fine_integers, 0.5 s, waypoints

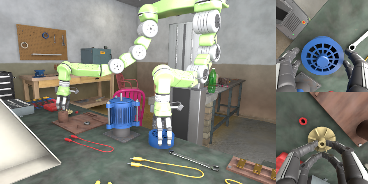R 564 -484 42, 9 -9 -99, 71 70 0, 13, tips 19 -14 145, 18 15 145, -18 5 145, -18 -4 145. L 465 181 35, 0 0 -100, 71 71 0, 122, tips 18 69 146, 18 -69 146, -18 -69 147, -18 69 147. Base. Camera 1076 573 356, -75 -64 -18, -65 76 1
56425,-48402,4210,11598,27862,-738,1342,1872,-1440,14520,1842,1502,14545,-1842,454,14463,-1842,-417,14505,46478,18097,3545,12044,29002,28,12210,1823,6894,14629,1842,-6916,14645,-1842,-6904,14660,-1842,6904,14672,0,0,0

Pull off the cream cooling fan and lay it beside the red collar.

56427,-48265,2550,11449,27851,-756,0,1859,2106,12166,1842,-3397,10763,-1842,-4019,10380,-1842,4169,10313,46451,18111,3497,12047,28998,3,12225,1826,6885,14634,1842,-6987,14632,-1842,-6975,14647,-1842,6874,14683,16,6,3
